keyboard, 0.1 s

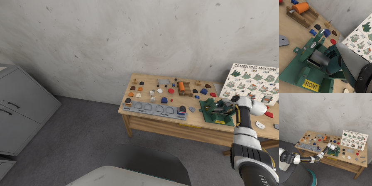R 610 629 374, -1 100 1, 18 0 98, 34, tips 15 22 124, 22 71 126, 4 71 126, -12 71 122, -27 66 109. Base. Camera 687, -1 76 65, 100 1 0

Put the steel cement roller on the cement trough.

> z3 thumb 0 -2 0 index 0 2 0 middle 0 2 0 ring 0 2 0 little 0 2 0
